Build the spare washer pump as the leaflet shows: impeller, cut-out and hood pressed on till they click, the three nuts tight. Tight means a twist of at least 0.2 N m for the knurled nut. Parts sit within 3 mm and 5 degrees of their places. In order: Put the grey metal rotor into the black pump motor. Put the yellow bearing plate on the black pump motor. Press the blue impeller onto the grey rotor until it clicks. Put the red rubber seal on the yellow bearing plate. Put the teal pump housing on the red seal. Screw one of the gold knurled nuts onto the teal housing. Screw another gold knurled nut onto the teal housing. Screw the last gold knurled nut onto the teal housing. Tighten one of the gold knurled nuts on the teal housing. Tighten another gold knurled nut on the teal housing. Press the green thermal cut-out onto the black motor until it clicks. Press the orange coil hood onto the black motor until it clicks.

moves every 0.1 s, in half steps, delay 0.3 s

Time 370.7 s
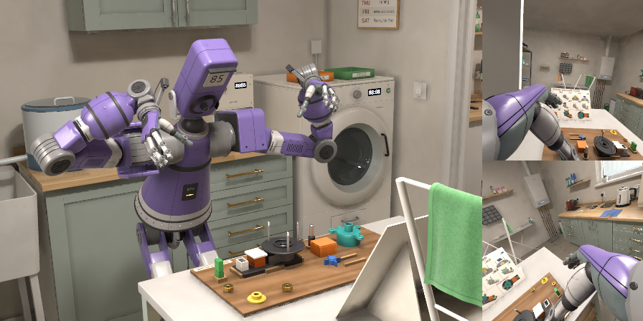C514 R458583632573565478462512408096t515488623i521606624m504606625r487607622e370587648 L555572713468567433433534566096t515512623i521394624m504394625r487393622e570619785

hold
R500496500 L500496500
R499486502e508496496 L499486502e501488498
R499472502e512488493 L499472502e499476497
R499458502498500499500e512476493 L499460502498500499500e499464497
R500450500e512466496 L499450502e500452500
R499440502e514458497 L499440502e502442504
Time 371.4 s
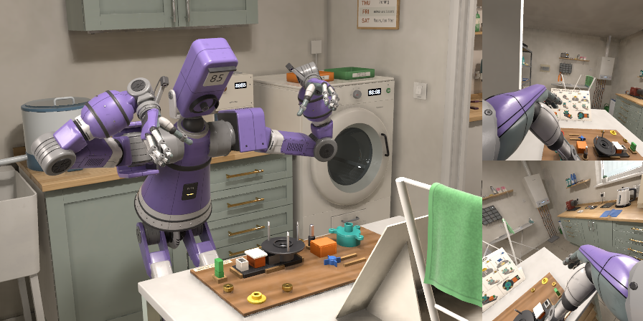C514 R458581633573565478462512408096t515488623i521606624m504606625r487607622e371587648 L555570714468567433433534566096t515512623i521394624m504394625r487393622e570618785

R499442502e510456500 L499442502e499444504
R501446503e505456503 L499448502e498450503
R499450502498500499500e500456507 L499452502498500499500e495456504
R499448502e499452509 L499450502e497452505
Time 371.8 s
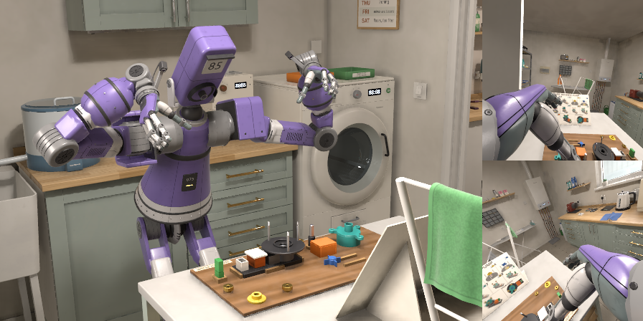C514 R457572633573564478462512408096t515488623i521606624m504606625r487607622e373580647 L555561714469567432433535565096t515512623i521394624m504394625r487393622e570608785

R499458502e496458509 L499458502e495460504
R501456503e498456511 L501454503e494456506
R501450503498500499500e497452512 L501450503e493452507
R500446500e496450517 L499448502e493448510
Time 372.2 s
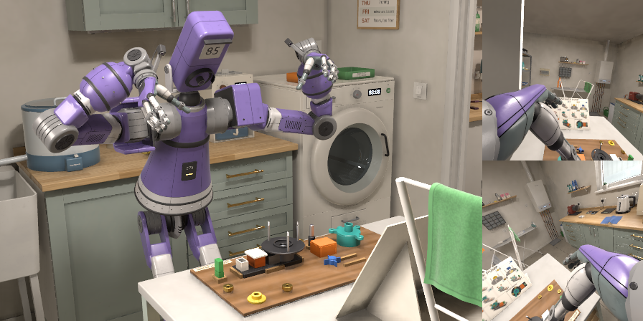C514 R457559633574564477462511408096t515488623i521606624m504606625r487607622e374571648 L555549714469566432433536565096t515512623i521394624m504394625r487393622e570598786

R498452499e492452519 L499454502e492454509
R499456502e494454520 L500456500e490456510
R500460500e493458522 L501458498e488456514
R501464498502500501500e492458526 L501462498e487458515
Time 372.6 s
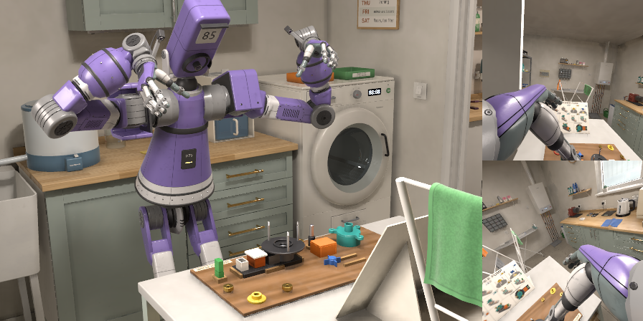C514 R457549633574563477462511408096t515488623i521606624m504606625r487607622e373562650 L555539715469566432433536565096t515512623i521394624m504394625r487393622e569588787

R502476494e490464529 L502474497e486466517
R503490492502500501500e497482519 L503488492502500501500e489478512
R503506492503500502500 L504500491503500502500
L503504492
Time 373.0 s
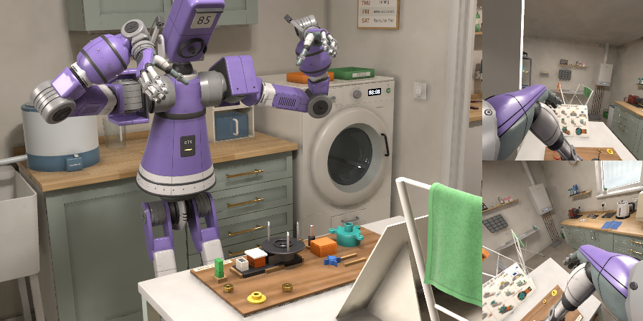C514 R457541633574564478462511408096t515488623i521606624m504606625r487607622e372552655 L555530715469566432433536565096t515512623i521394624m504394625r487393622e566578790

hold
hold
hold
B501500500
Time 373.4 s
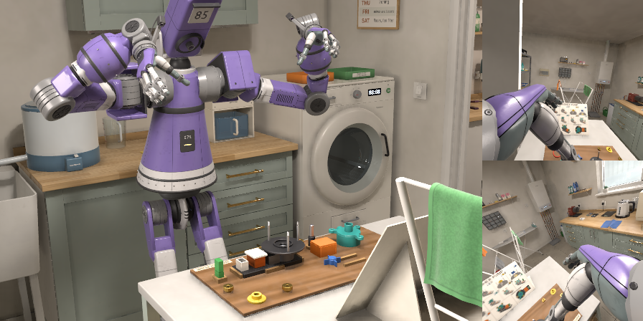C514 R458542632573565479462513408096t515488623i521606624m504606625r487607622e371551657 L556531713468567433433534566096t515512623i521394624m504394625r487393622e565576791

B509503502
B522509506
B537515510
B549519513
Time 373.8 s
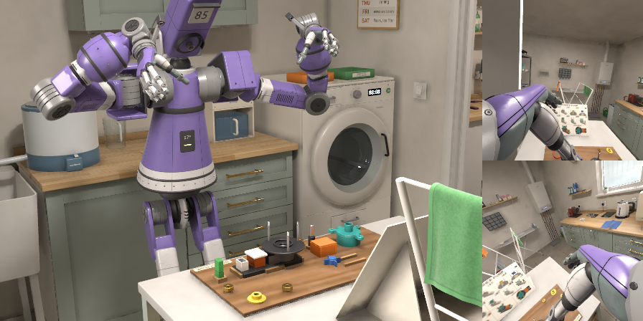C514 R458541632573565479462512408096t515488623i521606624m504606625r487607622e371551657 L555530713468567433433534566096t515512623i521394624m504394625r487393622e565576791

B556522514
B558523515
B554521514
L499498504 B545517512
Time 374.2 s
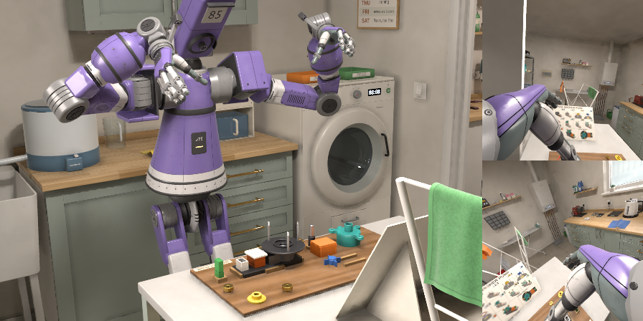C514 R474541622574565481465512407096t515488623i521606624m504606625r487607622e384551646 L569530705470567432431535564096t515512623i521394624m504394625r487393622e574576785

B532512509
B516506505
R491496508
hold
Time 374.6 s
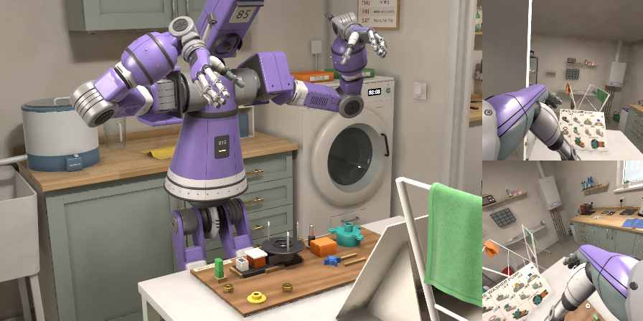C514 R496542607574565484468512406096t515488623i521606624m504606625r487607622e406551628 L589531694473567431429534561096t515512623i521394624m504394625r487393622e591576774

hold
hold
hold
hold
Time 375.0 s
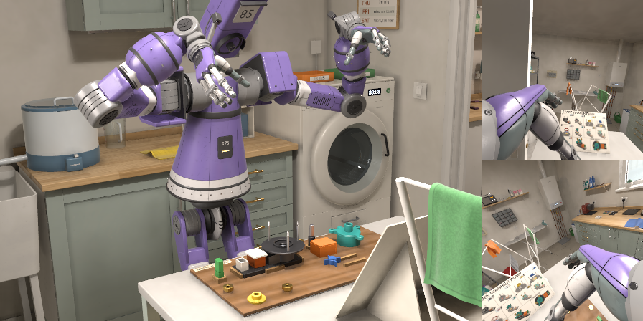C514 R498541606574565484469512406096t515488623i521606624m504606625r487607622e410550625 L589530694473567431429534561096t515512623i521394624m504394625r487393622e594576772

hold
R499500502
L500500500m500502500
Li498500500m500519499r500511501
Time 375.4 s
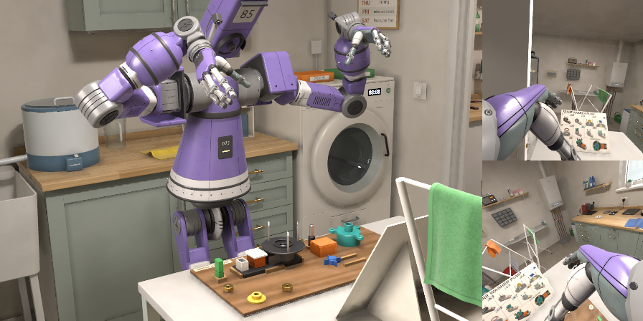C514 R498541606574565484469512406096t515488623i521606624m504606625r487607622e410551625 L590530694473567431429534561096t515512623i521394624m504394625r487393622e593576772

Li496500500m500544485r500542494
Li495500500m502555462r502564467
Lm502542456r503552448
Li498500500m502518468r503524455
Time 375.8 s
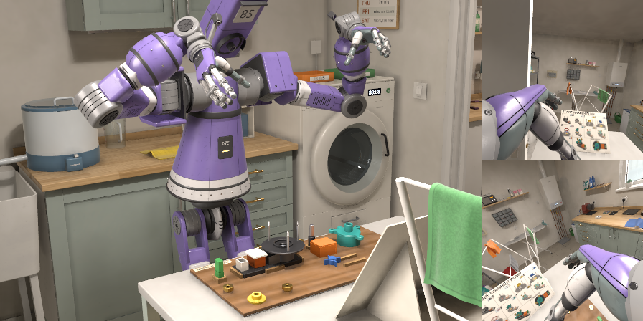C514 R498542606574565484469512406096t515488623i521606624m504606625r487607622e410551625 L590530694473567431429534561096t515512623i521394624m504399625r487395622e594576772

Lr501503476
Lm500501494r500500492
Lm500500496r500500496
Rm500498500 Lr500500498
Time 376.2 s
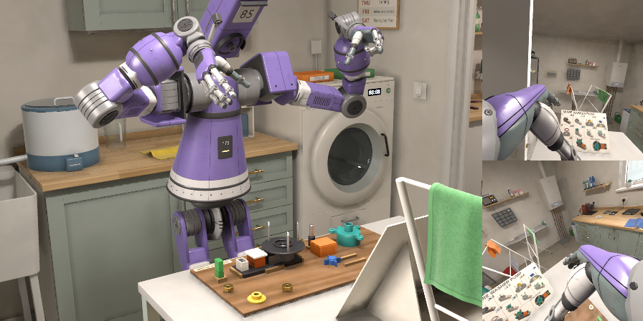C514 R498542606574565484469512406096t515488623i521606624m504606625r487607622e410551625 L590530694473567431429534561071t515512623i516396624m506456580r490460572e594576772

Ri498500500m500481499r500489501
Ri496500500m500456485r500458494
Ri495500500m502444462r502436467
Rm502458456r503448447
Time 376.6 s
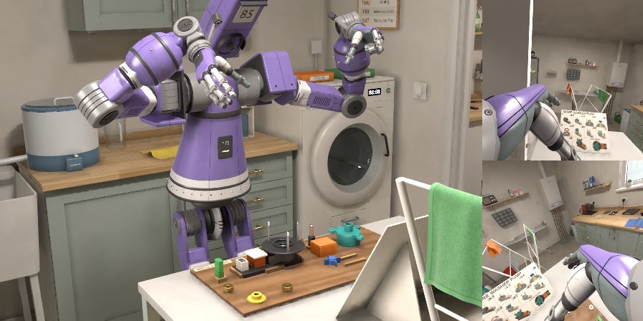C514 R498542606574565484469512406096t515488623i521606624m504605625r487606622e410551625 L590530694473567431429534561072t515512623i516395624m506456575r490460566e594576772

Ri498500500m502482468r502477457
Rr501496478
Rm500499494r500499493
Rm500500496r500500495
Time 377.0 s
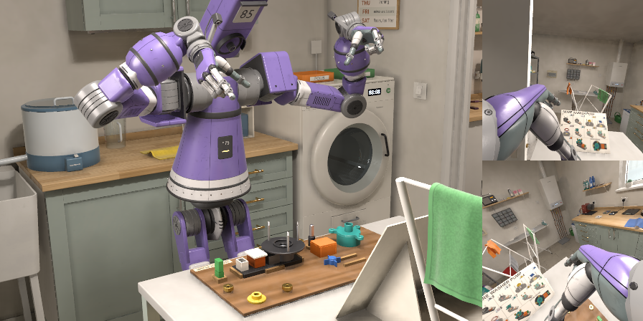C514 R498542606574565484469512406073t515488623i516605624m505548592r489543592e410551625 L590530694473567431429534561072t515512623i516395624m506456575r490460566e594576772

hold
R506504505504498498500
R514510511511494493500
R525516520520490488500
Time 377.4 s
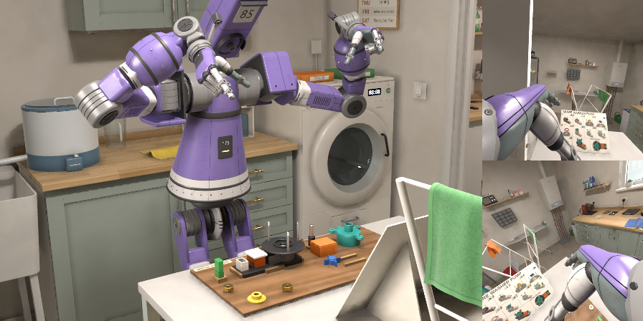C514 R498542606574565484469512406072t515488623i516605624m506544575r490539567e410551625 L590530694473567431429534561072t515512623i516395624m506456575r490460566e594576772

R531522529529486482500e497512500
R540526539539484477500e494514501
R543526549547484473500e496520502 L500500500
R547520560558482469500e496524502
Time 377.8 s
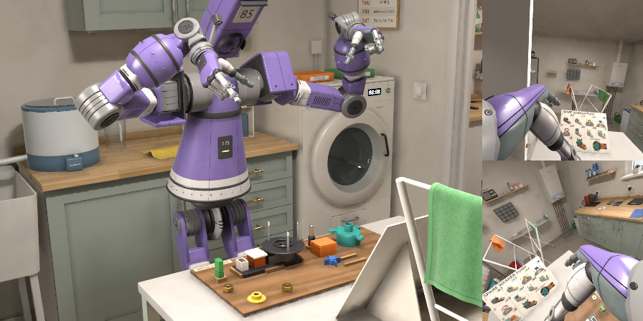C514 R502544609579561494475523406072t515488623i516606624m506544575r490540566e410552624 L590530694473567431429534561072t515512623i516395624m506456575r490460566e594576772

R548514568570482463500e495528503
R546506574582484460500e495532503
R540488575593488459500e493534505
R532470569603492459500e493536505
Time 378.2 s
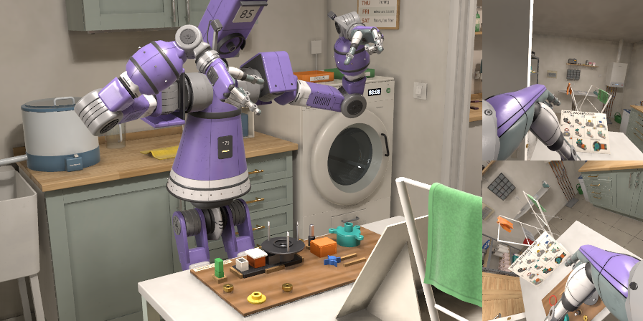C514 R511548621588542522493558419072t515488623i516606624m506544575r490540566e410556625 L590530694473567431429535561072t515512623i516395624m506456575r490460566e593576772

R525454555616496459500e491538508
R518440532628500461500e490542510
R510428503638502464500e490542513
R501428470648504467500e489544514
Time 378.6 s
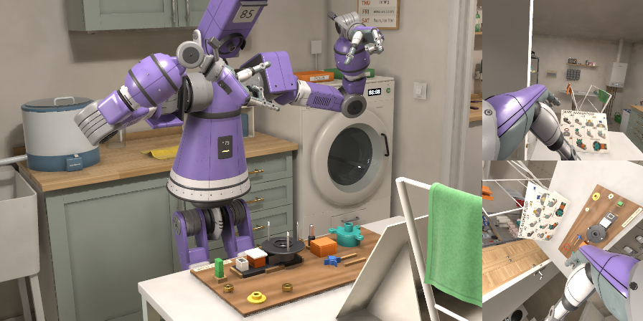C514 R519544635592499540517592464072t515488623i516606624m506544575r490540566e409562625 L590530694473567431429535561072t515512623i516395624m506456575r490460566e594576772

R494438434652508469500e488544516
R487458400656510473500e486544517
R481486376659512475500e485544519
R476520353664514476500e484542520
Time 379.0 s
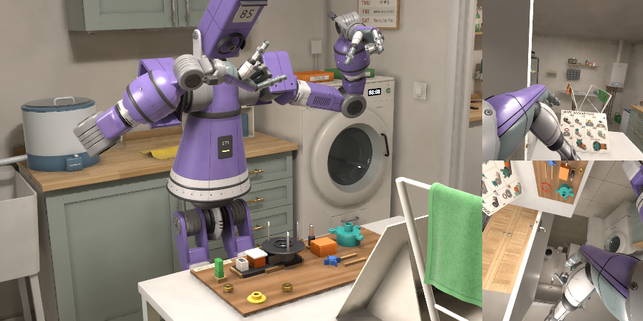C514 R521528636585449511540577550072t515488623i515606624m506544575r490540566e407570627 L590530694473567431429535561072t515512623i516395624m506456575r490460566e593576772

R470558347661516479500
R468596350660516481500
R463626366654520482500
R460656387650524484500
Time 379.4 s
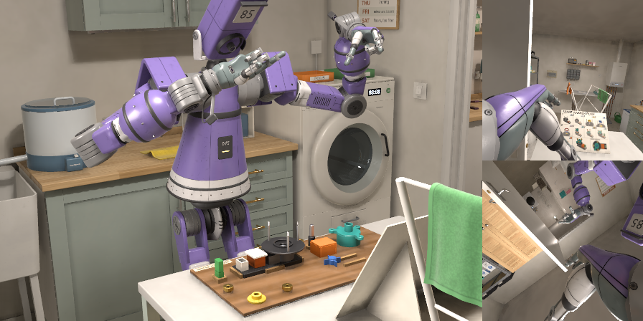C514 R517525610574460447552485584072t515488623i515606624m506544575r490540566e404578631 L590530694473567431429534561072t515512623i516395624m506456575r490460566e594576772

R454672413642528487500e485532526
R451684439634532491500e487532526
R449680468622532497500e489528524
R451668494610532500500e488522521
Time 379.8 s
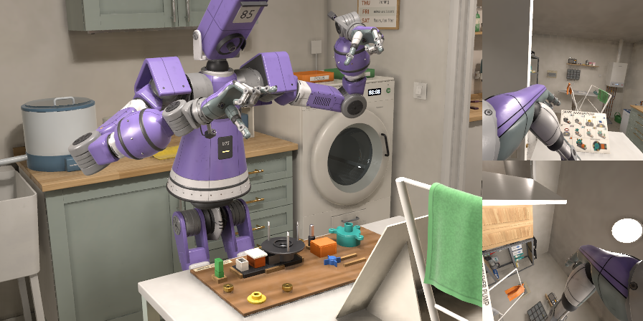C514 R509556580563534431552415505072t515488623i515606624m506544575r490540566e400584635 L590530694473567431429535561072t515512623i516395624m506456575r490460566e594576772

R452654513599530504500e490518520
R456630527585526506500e492516517
R457612535573522507500e493514515
R463594537562518508500e493512512
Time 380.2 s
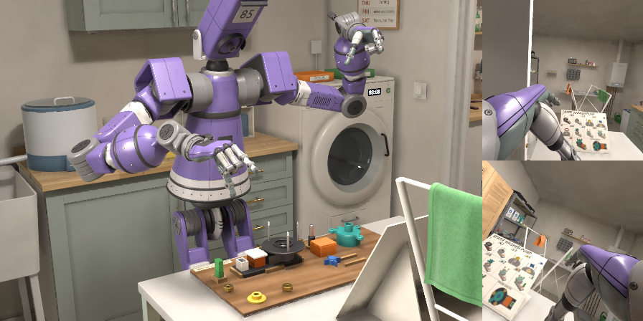C514 R499589575554575462543436437072t515488623i515606624m506544575r490540566e397590641 L590530694473567431429535561072t515512623i516395624m506456575r490460566e594576772

R470568535548514507500e495506509
R479550530536512506500e497504508
R484534523523508506500e499504504
R493518512513504503500
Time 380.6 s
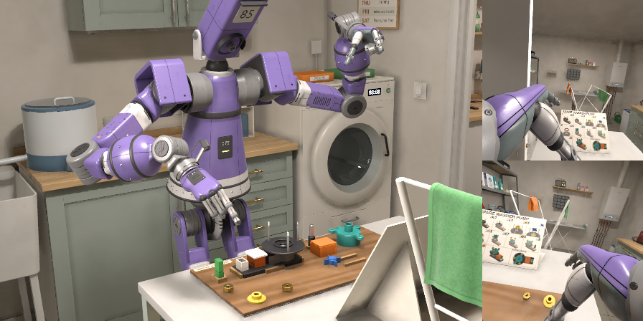C514 R490613583548588498532480407072t515488623i515606624m506544575r490540566e395593644 L590530694473567431429534561072t515512623i516395624m506456575r490460566e594576772

R496506505
R500498500502500501500
hold
hold
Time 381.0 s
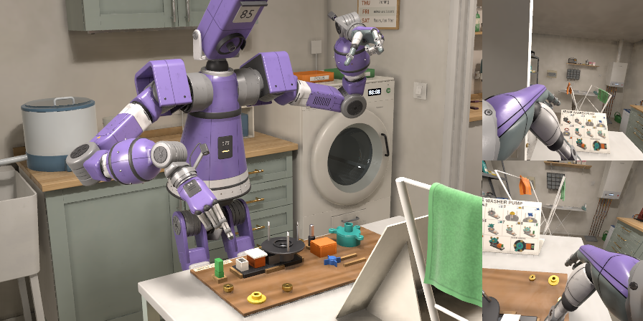C514 R487621589546588512527499404072t515488623i515606624m506544575r490540566e395594645 L590530694473567431429534561072t515512623i516395624m506456575r490460566e594576772

R507502508500502500500t500504501i500497501 L497494490503500500500t500496501i500503501
R516500518500504500500t500509501i500491501 L493484477506500502500t500491501i500509501
R534502534500510500500t500511501i500489501 L486472453512502501500t500489501i500511501
R548500548500514497500t500513500i500488500 L479468433516502502500t500487500i500512500
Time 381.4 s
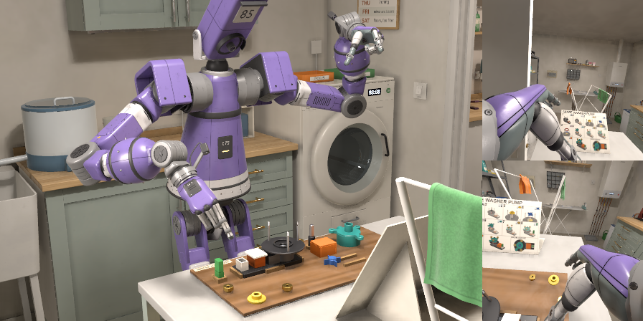C514 R487621589545588513526500404072t515488623i515605624m506544575r490540566e395594645 L590530694473567431429534561072t515512623i516395624m506456575r490460566e594576772

R563502562500518497500t500512500i500488500 L476484415519500502500t500488500i500512500
R570500570500520497500t500513500i500486500 L474508403519498505500t500487500i500513500e449306529
R573500573500520497500t500514500i500487500 L474536398519500505500t500486500i500513500
R569500567501518498500t500513500i500487500 L476558402519502505500t500487500i500513500
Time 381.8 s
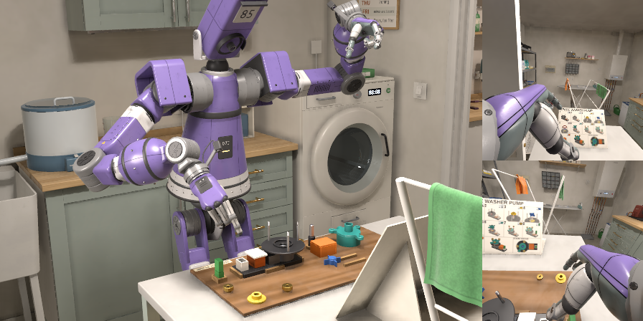C514 R493621595546588510520500402054t515500624i516593625m506544575r490540566e399598645 L587526685472572437429529564054t515500624i516407625m506456575r490460566e593556780

R564502564501518498500t500510500i500488500 L477568410518502504500t500489500i500510500
R564500564500518497500t500509500i500489500 L476574415519502502500i500504500
R560500563500518497500t500508500i500496500 L473574418519502502500t500499500i500503500
R562500564501516498500t500502500i499496500e590528515 L474578416518500504500t500502500i499500500
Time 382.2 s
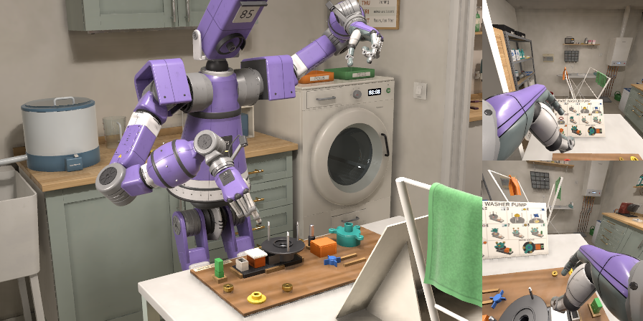C514 R509621610549587503505500400027t515518624i516575625m506544575r490540566e413609646 L581534664469581450428515568027t515482624i516425625m506456575r490460566e584522780

R566500565500518500500t500503500e596524517 L478584424516500502500t500497499i500506499m500500499r500500499
R572502570498520499500t500502499i500497499m500500499r500500499e604522526 L481590434513500503500t500498500i500501500r500499500e503486406
R578502579500522497500t500509498i501491498m500500497r500501498e611520537 L486596453509502502500t500495499i500504499e518514425
R578506579500522497500t500501500i500499500m500499500r500501500e609514543 L492600471504500501500t501490498i501509498m500500497r500500498e532536446
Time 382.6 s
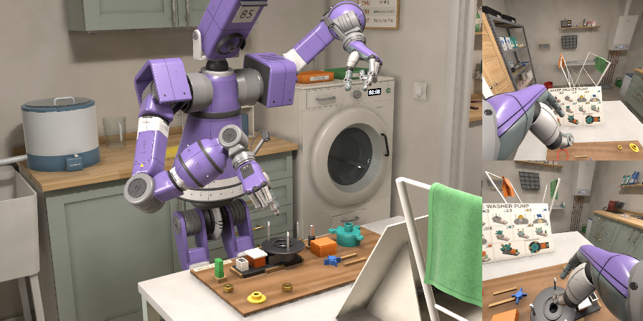C514 R521621623551586496492500400016t515525624i515568625m506544575r490540566e431617649 L576549648468586461429505570023t515480624i515428625m506456575r490460566e581506762

R571516571500518497500t500505499i500495499m500500499r500500499e589510545 L497598490t500499500i500501500m500500501r500501500e530538465
R560534563498516499500t500497501i499504501m500500502r500500501e567510548 L498600499t500494499i500505499m500500499r500500498e527536473
R544552545500512500500e535512543 L500598500t499506502i499494502m500500502r500500501e524538473
R527562527501508498500r500500501e507514533 L500596500t499505501e527546473
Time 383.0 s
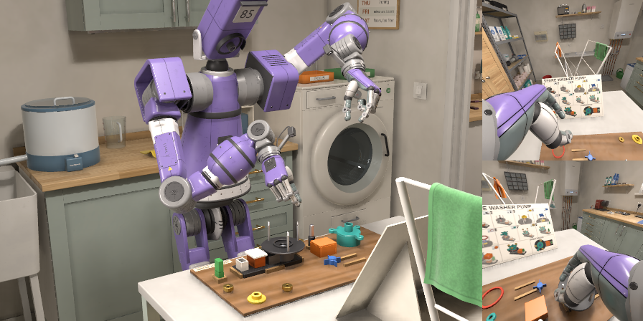C514 R537622638551585488477500403008t515530624i516563625m506543573r490541565e453621656 L574569639467588467429500570011t516472623i516435624m506456572r490459565e584507746

R511554511 L498598499i499495501e529554472
R502536504i500501500 L500598500e531564474
R498518499 L500600500e531572474
R500506500 L500596500e524566473
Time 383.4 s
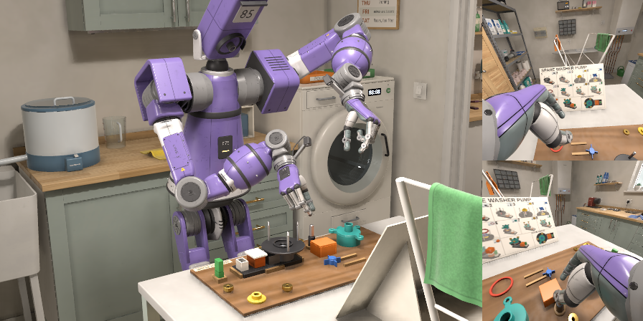C514 R545632646550585484469500405012t515528624i515566625m506543574r490541566e462623665 L574589639467588467429500570018t515476624i515430626m506456574r490460566e589515740

L502598501e519564472
R500500500 L500586500e516564477
L500564500
L500540500
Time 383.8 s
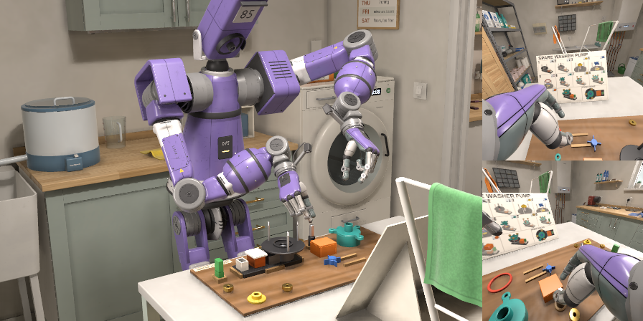C514 R545636646551585484469500405012t515527624i515566625m506544575r490540566e460625666 L573609639467588467429500570019t515477624i515430625m506456574r490460566e595528734

L502520501
hold
hold
hold
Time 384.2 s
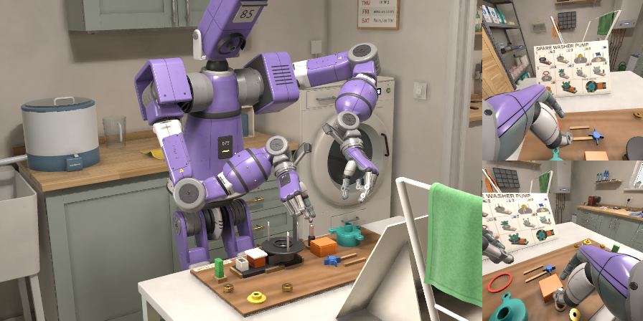C514 R545636646551585484470500405012t515527624i515566625m506544575r490540566e460625666 L574621639467588467429500570019t515477624i515430625m506456574r490460566e597538731

hold
R500502500
R501508498
R501518498
R501528498499500502500
R501534498
R501536498
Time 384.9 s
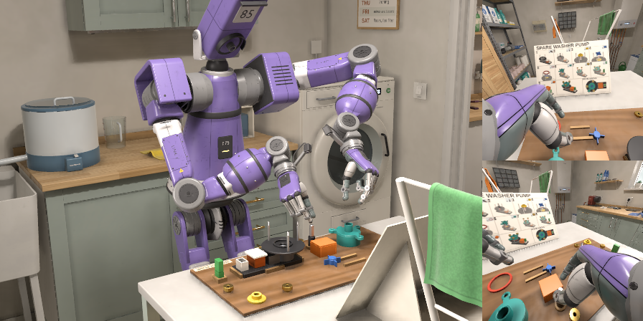C514 R545636646551585484470500405012t515527624i515566625m506544575r490540566e460625666 L574621639467588467429500570019t515477624i515430625m506456574r490460566e597539731

R500530500
R499520502
hold
R500504500
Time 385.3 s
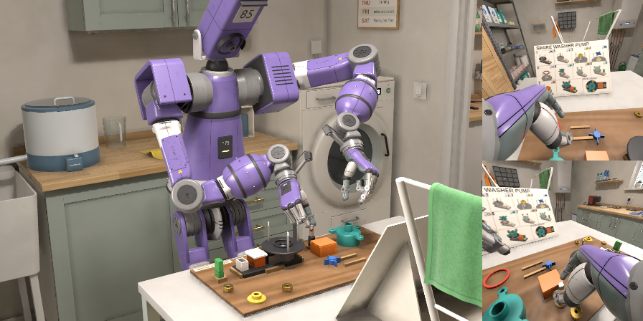C514 R546643646550585483470499405012t515527624i515566625m506544575r490540566e458626667 L574621639467588467429500570019t515477624i515430625m506456574r490460566e597539731

hold
hold
hold
Rt500505500i500496500
hold
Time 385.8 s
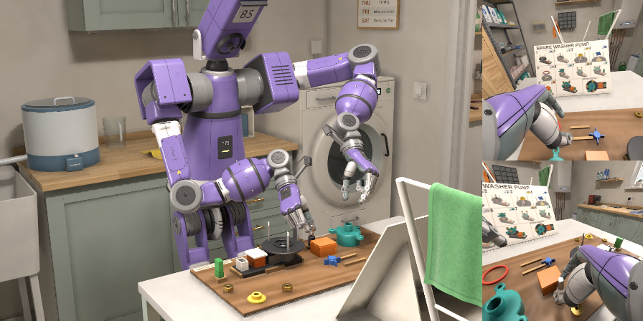C514 R545646646550585483470499405012t515527624i515566625m506544575r490540566e457626668 L574621639467588467429500570019t515477624i515430625m506456574r490460566e597539731

Ri500496500
Rt500504500i501496500
Rt500504500i501496500
Ri500496500
Rt500504500i500496500
Rt500501500i500499500
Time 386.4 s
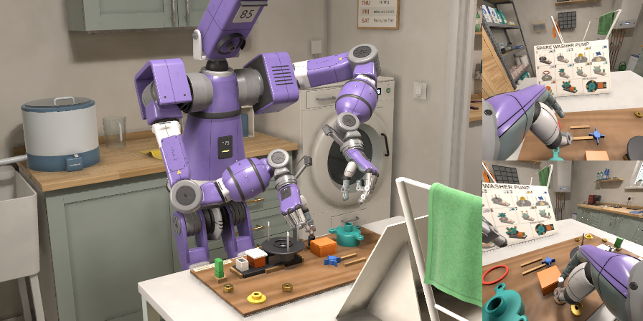C514 R545646646550585484470499405006t515532624i515562625m506544575r490540566e457626668 L574621639467588467429500570019t515477624i515430625m506456574r490460566e597539731

Rt500506498i501495498m500500498r500500499
Rt501510496i502490496m500500497r500500497
Rt501512496i502488496
Rt501512496m500500497r500500497
R500492500i501488496m500500497r500500497
